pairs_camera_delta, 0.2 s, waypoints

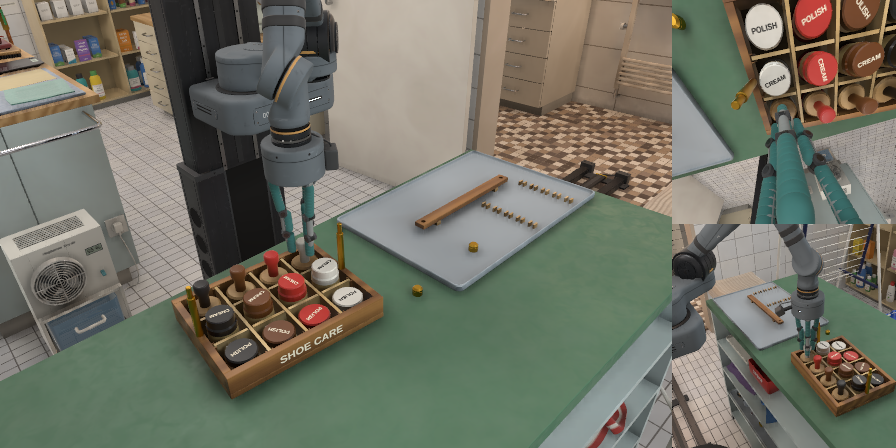R -59 35 947, 6 85 53, -39 50 -77, 25. Base. Camera 602, -5 -85 -53

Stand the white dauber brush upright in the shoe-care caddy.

position x=+0 y=+0 z=+0 rotation rx=+0.4 ry=-0.5 rz=-0.1 grip=+7 | base forward=+0 left=+1 turn_left=+0.0
